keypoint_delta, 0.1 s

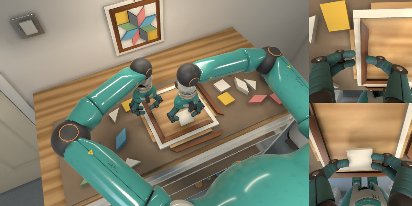R 75 711 447, 0 100 -1, 92 0 40, 46, tips 0 -33 130, 12 30 130, -12 30 131. L -73 719 490, -1 100 0, 94 1 33, 21, tips 0 20 130, 12 -18 131, -12 -18 131. Base. Camera 778, -5 81 59, 100 6 0

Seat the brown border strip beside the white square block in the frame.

R504500502514501505486500493t500505498i500496499m500495498 L511501499503499503496499497t500500500i500500500m500500500 B500500500
